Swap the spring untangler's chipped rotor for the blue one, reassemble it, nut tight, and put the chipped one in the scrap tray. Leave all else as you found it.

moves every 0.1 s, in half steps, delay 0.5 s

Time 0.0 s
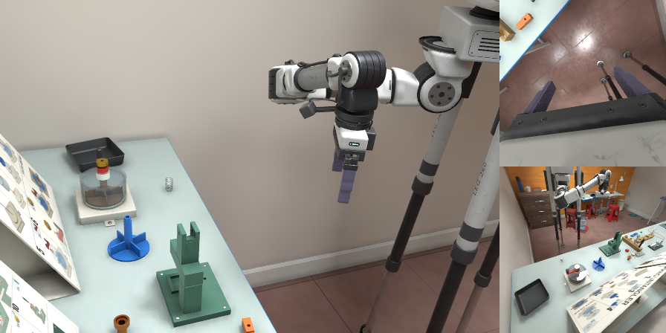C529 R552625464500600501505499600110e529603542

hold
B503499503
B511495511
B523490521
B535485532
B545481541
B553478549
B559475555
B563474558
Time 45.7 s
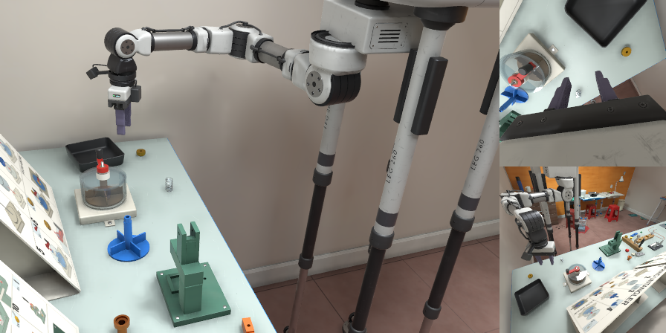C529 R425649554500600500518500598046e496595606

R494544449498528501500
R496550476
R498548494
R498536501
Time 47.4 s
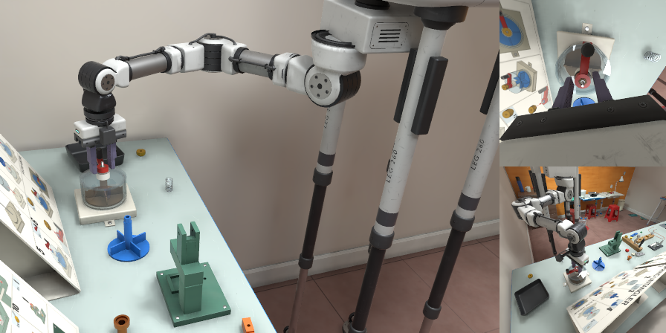C529 R421660521500600500574500567027e480601588

R500468500e498476501
R503458501
R515458497
R531466492
R556490483
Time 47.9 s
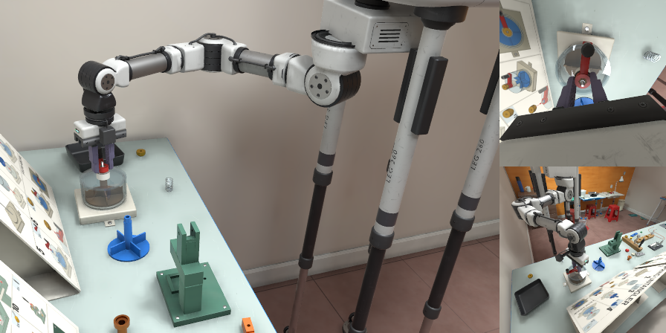C529 R421659521500600500574500567027e480601588

R580514477
R594536473
R597550473e519524521
R593562474e513530513
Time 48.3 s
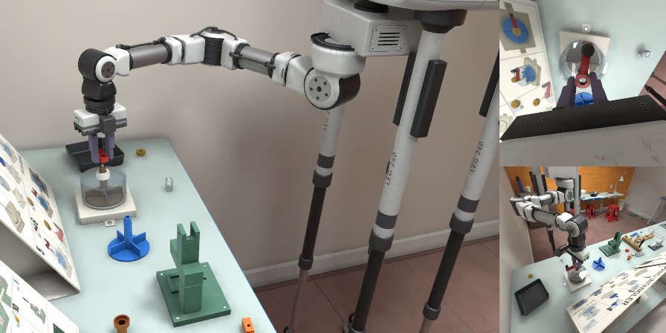C529 R423651521500600500574500567027e481596590

R588568474e511534510
R581580479e510540508
R571584481
R552586485
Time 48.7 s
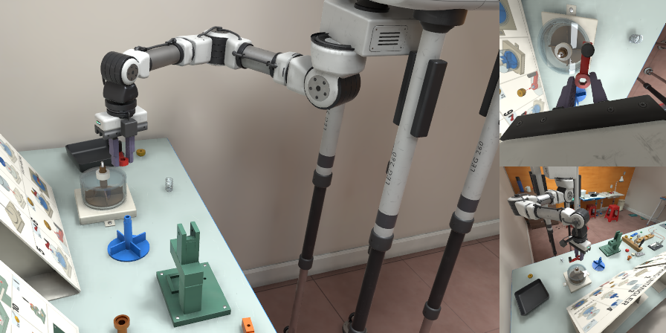C529 R439654516499600500574500567027e484600594

R537586491
R518570495
R506548498e502520496
R500524500500502500500
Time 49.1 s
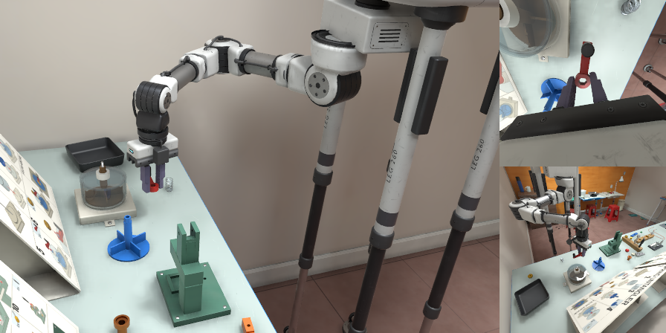C529 R457669511500600500574500567027e486607596

hold
hold
R500500500
hold
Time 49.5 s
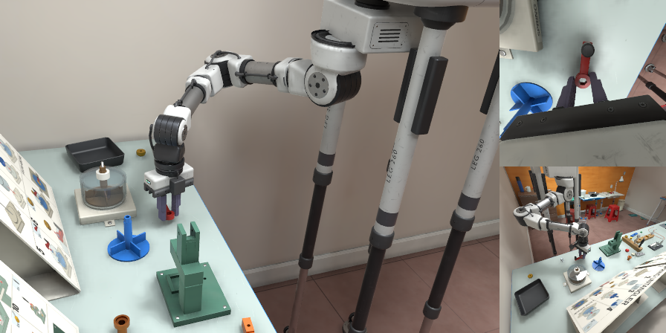C529 R463685509500600500574500567027e488615595

hold
hold
R500500500500500500521
hold
hold
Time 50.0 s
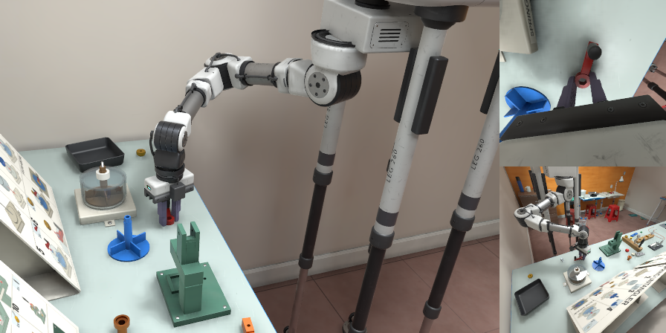C529 R463686509500600500575500566025e487615595

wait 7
R500498500
R498488501
R497470502
R486442504
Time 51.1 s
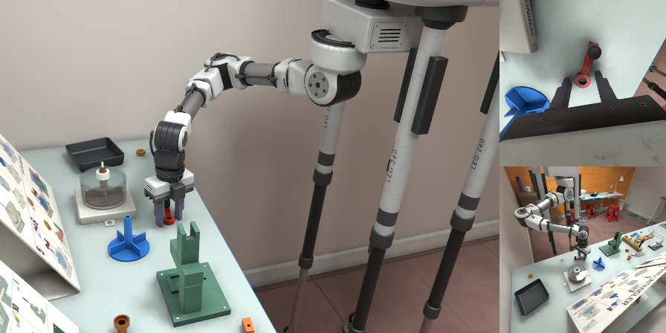C529 R463686509500600500575500566046e487615595

R474420507e494454506
R454412513
R437416517
R423424521
R417432523
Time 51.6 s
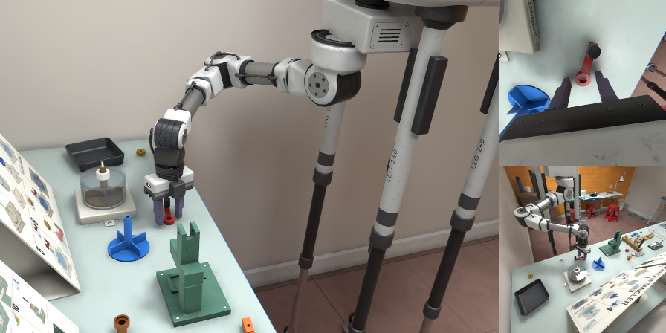C529 R463682509500600500575500566046e487613595

R412440526500498500500e488464489
R407450526e484464482
R404462528
R410476527
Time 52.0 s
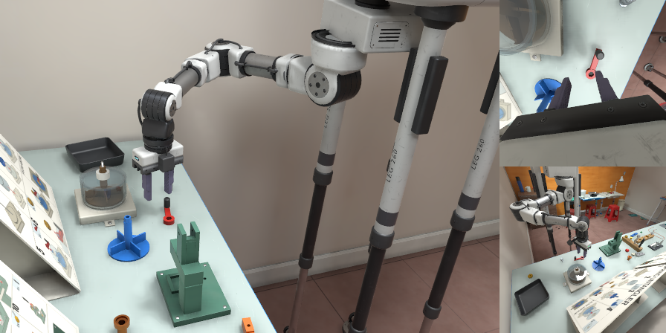C529 R454667512500600500575500566046e486605596

R429500519
R454524513
R478548507
R492558503e503524501
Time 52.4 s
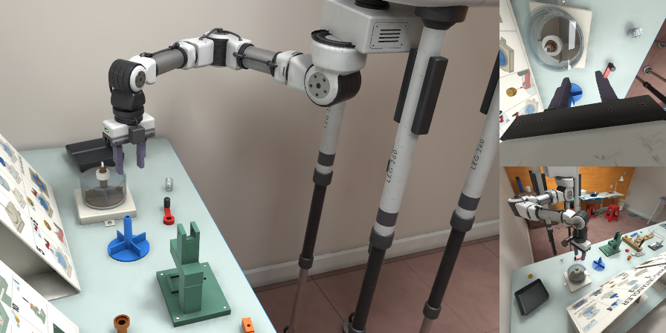C529 R434653518500600500574500567046e483597592

R500552500
R500536500
hold
R500504500
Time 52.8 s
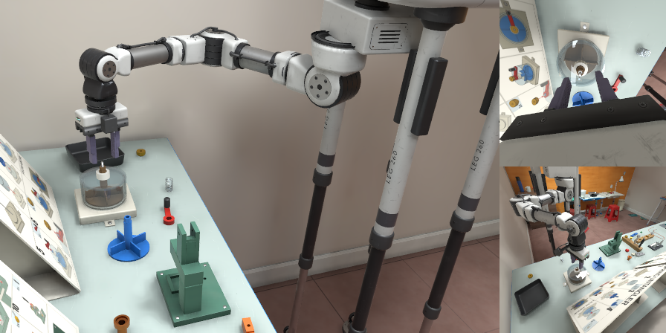C529 R421655521501600500574499567046e480599589

hold
hold
R500500500500500500460
R500500500500500500460
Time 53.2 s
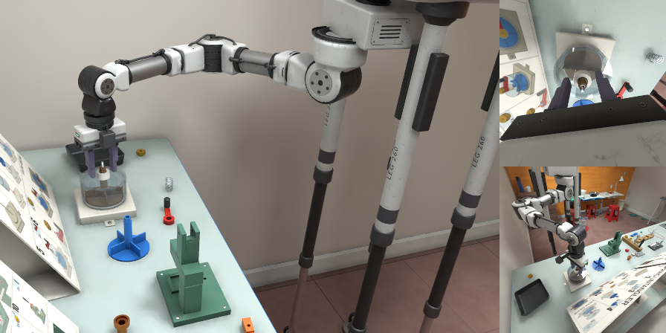C529 R420664522500600500574500567046e480603588

R500500500500500500460
hold
R500500500500500500460
R500500500500500500470
R500496500
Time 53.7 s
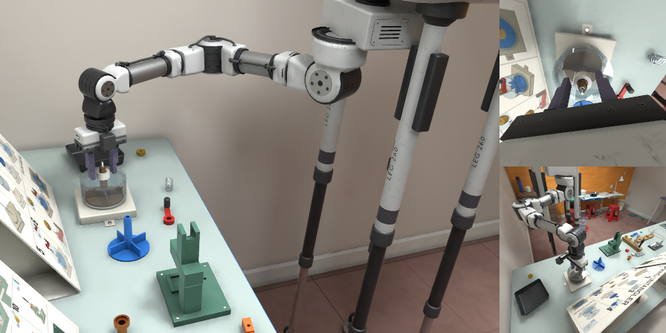C529 R421664522500600500574500567046e480603588

R500484500
R500464500
R500442500
R501426502
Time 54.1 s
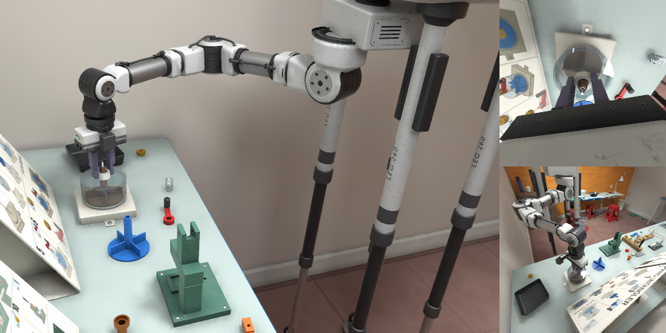C529 R421664522500600500574500567029e481603589

R505430511e505460511
R508444528
R517472553
R525496572
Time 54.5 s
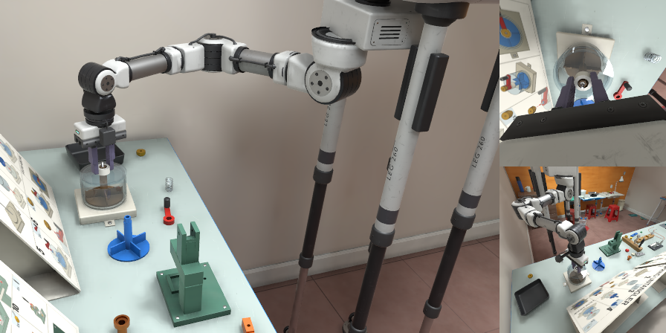C529 R421659522500600500574500567029e480601589

R528522584
R530536588e558516560
R529550586
R527556583
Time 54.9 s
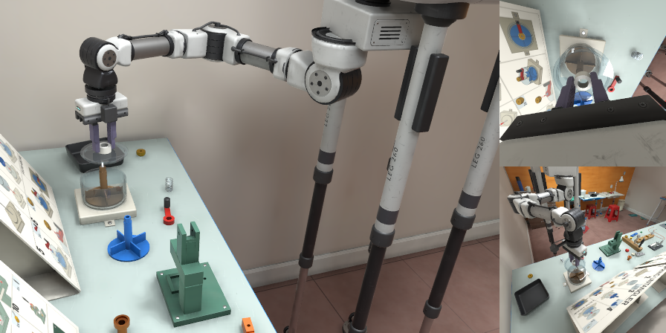C529 R422646527500600500574500567029e483594593

R525566576
R522570571e550534534
R521578565e547530529
R518580557
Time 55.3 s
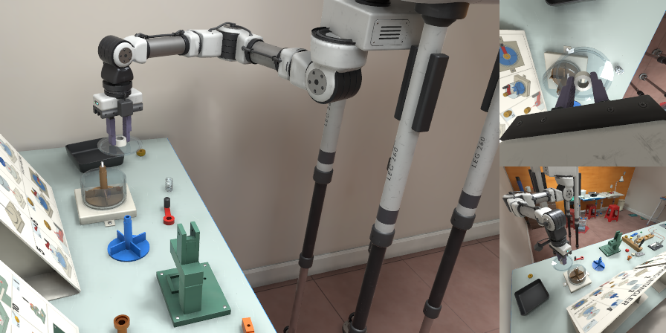C529 R429652544500600500574500567029e495597605

R514580541
R508574523
R502558511
R500538504
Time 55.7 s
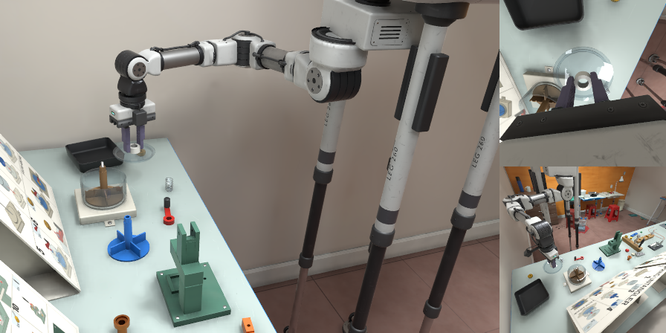C529 R434667559500600500574500567029e506605613

R500518500
hold
hold
R500500500
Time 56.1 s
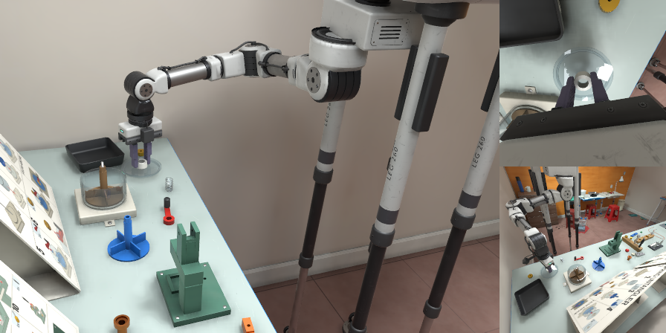C529 R436682565500600499574500567029e510612614

hold
hold
hold
R500502500500500500517
hold
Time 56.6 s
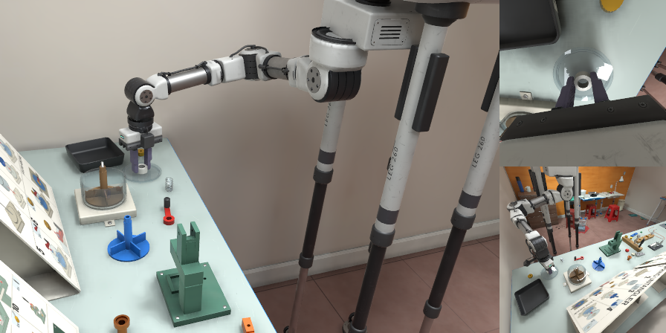C529 R436684565500600500574500567029e511613614

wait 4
R500496500
R500486500
R501470497
R499446491
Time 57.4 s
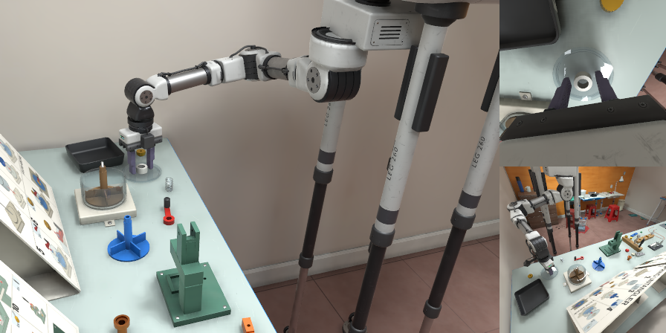C529 R436684565500600500574500567046e511614614

R494424480e484464498
R487414465e473458491
R484414449e463458483
R480422436e451462472
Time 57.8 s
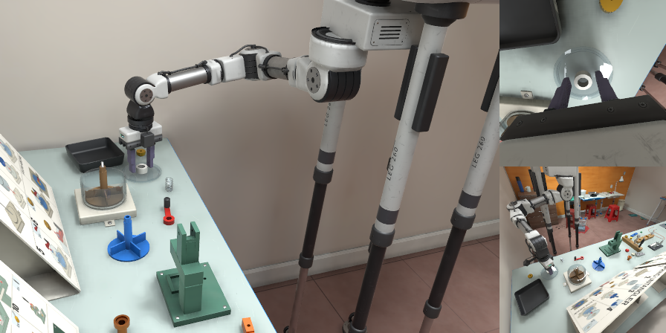C529 R436682565500600500574500567046e511613614

R478428429e448460467
R475434424
R472438420
R472446416
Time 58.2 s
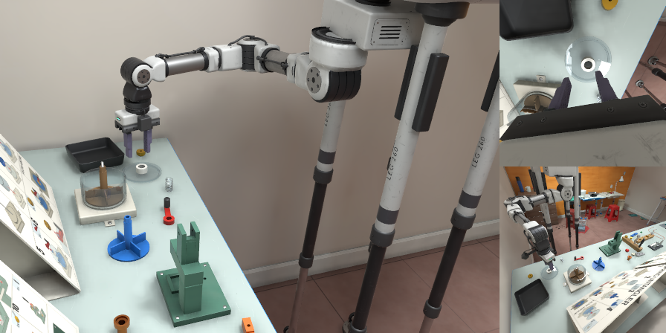C529 R434667560500600500574500567046e508607614

R473454413
R474466415
R474480419e453482442
R478500440
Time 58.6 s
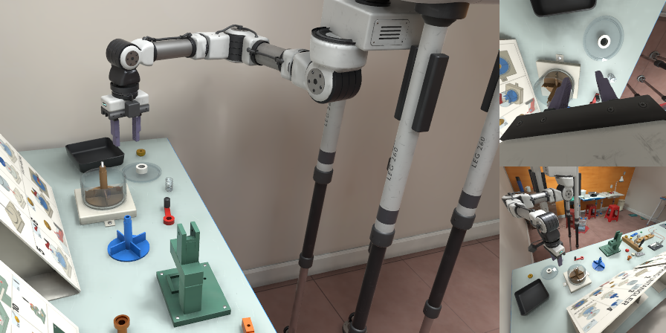C529 R429652546500600500574500567046e497599607

R486516464
R495516484
hold
R500502500
